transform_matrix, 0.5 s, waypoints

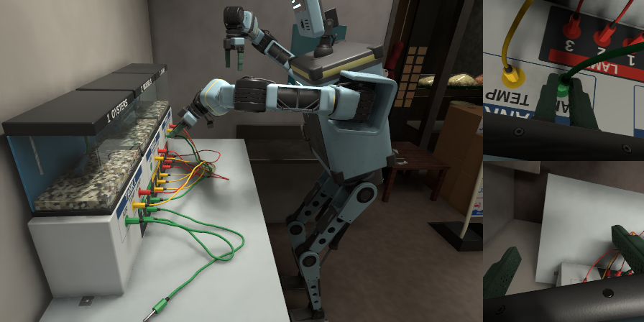R 401 -257 377, -1 0 -100, -41 91 1, 110. L 657 2 143, 72 2 -70, -2 100 1, 14. Base. Camera 475 1118 545, -8 -90 -42, -100 8 3
right matrix: -0.912 -0.410 -0.014 0.401 -0.411 0.912 0.005 -0.257 0.010 0.010 -1.000 0.377; gripper: 0.110
left matrix: -0.696 -0.019 0.717 0.657 -0.009 1.000 0.017 0.002 -0.718 0.006 -0.696 0.143; gripper: 0.014
base: 0.000 0.000 0.000

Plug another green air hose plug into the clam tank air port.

right matrix: -0.912 -0.411 -0.014 0.402 -0.411 0.912 0.004 -0.257 0.011 0.010 -1.000 0.377
left matrix: -0.693 -0.012 0.721 0.676 -0.001 1.000 0.016 0.004 -0.721 0.010 -0.693 0.143; gripper: 0.000
